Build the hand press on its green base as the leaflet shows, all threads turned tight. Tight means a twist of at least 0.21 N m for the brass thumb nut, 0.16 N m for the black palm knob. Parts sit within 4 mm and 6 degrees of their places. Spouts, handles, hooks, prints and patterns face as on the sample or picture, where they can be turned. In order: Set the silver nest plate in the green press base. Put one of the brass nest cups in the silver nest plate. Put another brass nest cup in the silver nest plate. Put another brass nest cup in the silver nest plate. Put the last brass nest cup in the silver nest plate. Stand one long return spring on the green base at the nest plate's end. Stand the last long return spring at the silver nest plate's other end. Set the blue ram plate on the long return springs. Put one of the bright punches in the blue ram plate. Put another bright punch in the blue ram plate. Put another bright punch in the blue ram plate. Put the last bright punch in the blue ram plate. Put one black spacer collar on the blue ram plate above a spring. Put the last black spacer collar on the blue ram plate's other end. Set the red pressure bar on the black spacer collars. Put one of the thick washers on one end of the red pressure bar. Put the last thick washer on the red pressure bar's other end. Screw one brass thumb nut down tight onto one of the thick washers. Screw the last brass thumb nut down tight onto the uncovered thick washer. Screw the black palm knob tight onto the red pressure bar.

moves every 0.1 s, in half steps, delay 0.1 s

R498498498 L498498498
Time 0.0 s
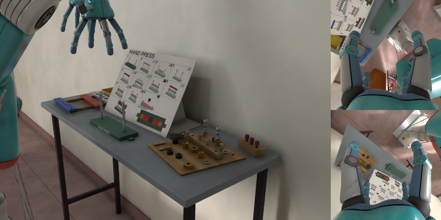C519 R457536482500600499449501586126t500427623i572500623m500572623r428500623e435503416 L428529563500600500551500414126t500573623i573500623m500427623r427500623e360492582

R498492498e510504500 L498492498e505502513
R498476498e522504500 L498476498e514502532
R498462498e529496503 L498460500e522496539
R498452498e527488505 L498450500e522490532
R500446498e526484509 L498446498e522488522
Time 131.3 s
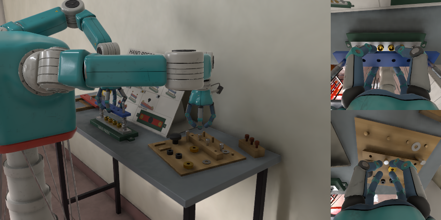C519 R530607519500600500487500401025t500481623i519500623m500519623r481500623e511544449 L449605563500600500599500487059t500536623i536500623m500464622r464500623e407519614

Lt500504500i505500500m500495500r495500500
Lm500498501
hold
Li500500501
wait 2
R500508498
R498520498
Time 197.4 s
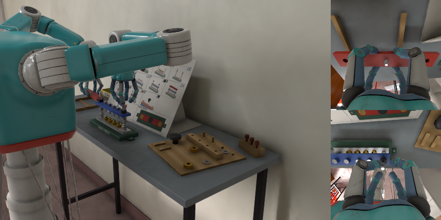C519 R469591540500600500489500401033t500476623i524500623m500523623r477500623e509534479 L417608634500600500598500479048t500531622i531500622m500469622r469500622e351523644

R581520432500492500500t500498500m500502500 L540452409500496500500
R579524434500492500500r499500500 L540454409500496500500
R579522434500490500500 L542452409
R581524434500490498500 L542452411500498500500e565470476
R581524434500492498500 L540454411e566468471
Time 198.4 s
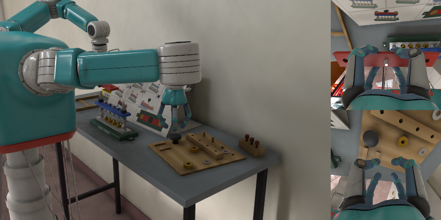C519 R512604505500600500505500400037t500475623i525500623m500525623r475500623e506537432 L438585587499600501599501484048t500530622i531500622m500469622r469500622e386508628

R578524437500492500500 L539456413e557476445
R570526442500492500500 L538462420500498498500e551480446
R556528453500492498500 L531472429e544488451
R535524471 L521488451e532496465
R516518487 L512502475500498500500e519502482
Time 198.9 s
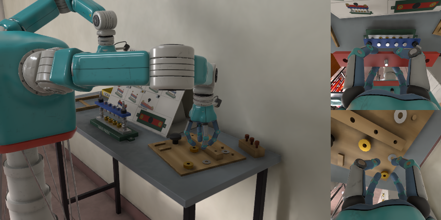C519 R531613488500600500513500401037t500475623i525500623m500525623r475500623e503538425 L448576564500600501599500486048t500530622i531500622m500469622r469500622e399504614

R505510495 L502504491e507504495
Le500502500
L498496498
hold
hold
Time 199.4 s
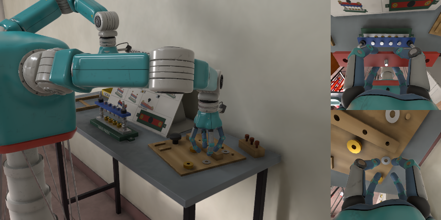C519 R532615488500600500513500401037t500475623i525500623m500525623r475500623e503539425 L449577563500600500599500487048t500530622i531500622m500469622r469500622e400504613

hold
L500506498
L498520498
L498536500498500498500
L500546500
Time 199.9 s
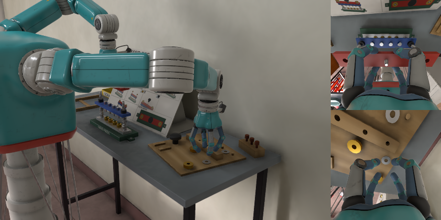C519 R532615488500600500513500401037t500475623i525500623m500525623r475500623e503539425 L449584563500600499599500487048t500530622i531500622m500469622r469500622e401507614

L498542500
L498532498
L498522498
L498514498
L500510498
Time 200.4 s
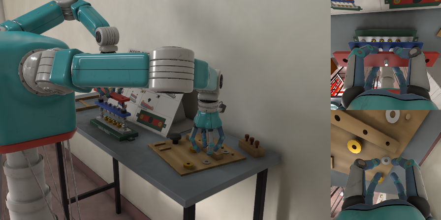C519 R532615488500600500513500401037t500475623i525500623m500525623r475500623e503539425 L449591563500600499599500487048t500530622i531500622m500469622r469500622e403511614

L500510498
L500514500
L498518500
L498518500
L498516498
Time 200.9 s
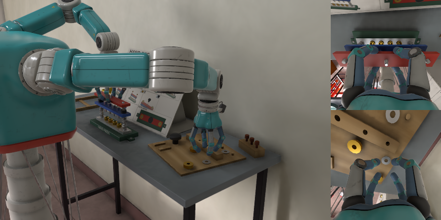C519 R532615488500600500513500401037t500475623i525500623m500525623r475500623e503539425 L449597563500600499599500487048t500530622i531500622m500469622r469500622e405514614

L500512498
L500508498i469501485m499532485r532501485
hold
L498498498
hold
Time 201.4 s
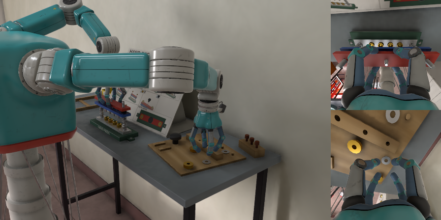C519 R532615488500600500513500401037t500475623i525500623m500525623r475500623e503539425 L449599563500600499599500487048t500531622i531500622m500469622r469500622e406516614

Li469501485m499531485r532501485
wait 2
L498498500t500488496i483500494m499517494r517500494
Lt500501500i499500500m500501500r501500500
Lt500501500i501500500m500499500r499500500
Lt500502500i502500500m500498500r498500500
Lt500503500i503500500m500497500r497500500
Lt500506500i506500500m500493500r493500500
Lt500507500i507500500m500492500r493500500
Lm500494500
Lt500502500i503500500m500498500
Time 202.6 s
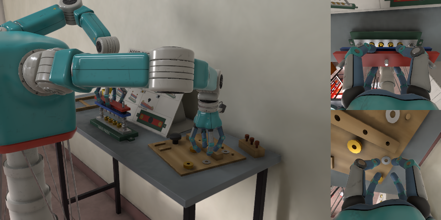C519 R532615488500600500513500401037t500475623i525500623m500525623r475500623e503539425 L449599563500600499599500487068t500540623i540500623m500460623r460500623e406516614

Lr499500500
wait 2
Rt500498501i504500501m500502501r496500501
Rt500487504i517500504m500514504r485500503
Rt500471504i546500499m500531504r459500502
Rt500463500i555500492m500539500r443500492
Rt500467497i552500483m500535496r449500487
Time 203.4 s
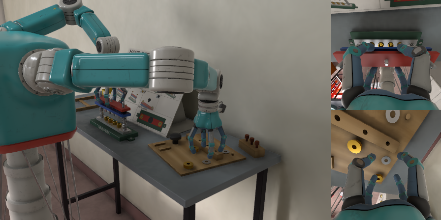C519 R532615488500600500513500401101t500443627i571500623m500557627r431500624e503539425 L449599563500600499599500487068t500540623i540500623m500460623r459500623e406516614

Rt500480496i533500484
Rt500489497r486500491
Rt500495498i508500494r493500495
Rt500498499r494500495
Rt500510500m500492500r494500495
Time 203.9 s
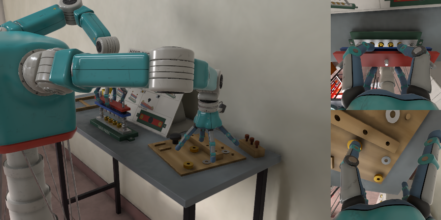C519 R532615488500600500513500401126t500427623i595500609m500572623r408500612e503539425 L449599563500600499599500487068t500540623i540500623m500460623r459500623e406516614

Rt500513500m500488500
Rt500512500m500489500
Rt500508499m500490499
Rt500506500m500489500
Rt500505500m500489500
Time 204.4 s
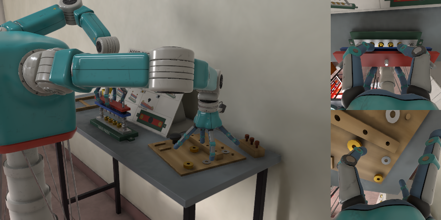C519 R532615488500600500513500401096t500444623i596500609m500554623r404500609e503539425 L449599563500600499599500487068t500540623i540500623m500460623r459500623e406516614

Rt500505500m500488500
Rt500506500m500488498
Rt500507500m500488495
Rt500508500m500488491
Rt500508499m500488490
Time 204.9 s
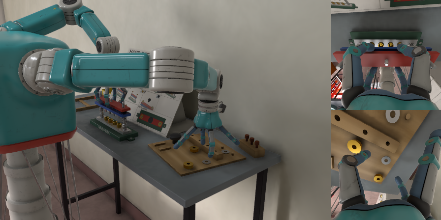C519 R532615488500600500513500401071t500453623i596500609m500537619r404500609e503539425 L449599563500600499599500487068t500540623i540500623m500460623r459500623e406516614

Rt500508497m500489493
Rt500509494m500497496
Rt500511491m500497498
Rt500512491m500497499
Rt500510494
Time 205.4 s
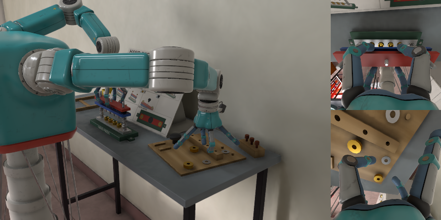C519 R532615488500600500513500401046t500468614i596500609m500528611r404500609e503539425 L449599563500600499599500487068t500540623i540500623m500460623r459500623e406516614

Rt500505499m500497499
Rt500501501i498500501m500490495r502500502
Rt500496500i500500499m500499500r500500499
Rt500499498i501500499
Rt500503498
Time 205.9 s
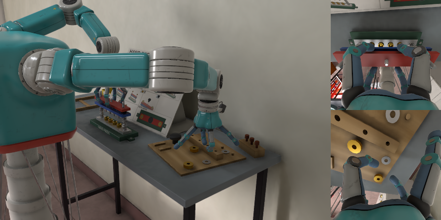C519 R532615488500600500513500401039t500471612i595500609m500523610r406500610e503539425 L449599563500600499599500487068t500540623i540500623m500460623r459500623e406516614

Rt500504499r497500497
Rr497500497
hold
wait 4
R498506498
R498520500
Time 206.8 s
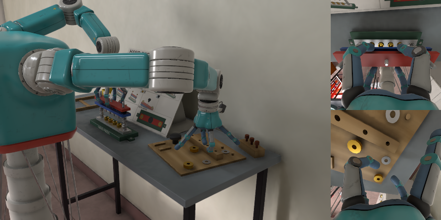C519 R532615488500600500513500401036t500475611i597500608m500525611r407500611e503539425 L449599563500600499599500487068t500540623i540500623m500460623r459500623e406516614

R500536500
R500544498
R500540498
R500528500
R498522500
